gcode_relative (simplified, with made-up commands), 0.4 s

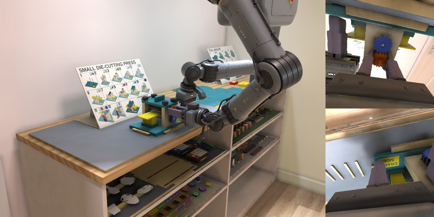R 301 1 884, 17 0 -98, 1 100 0, 0. L 276 100 940, 100 -1 -1, 1 100 0, 34. Base. Camera -420 1035 1307, 60 -74 -30, -78 -63 0

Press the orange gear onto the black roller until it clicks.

T2 G91 G1 X0.0 Y0.0 Z0.0 A0.0 B0.0 C0.0 S49.0
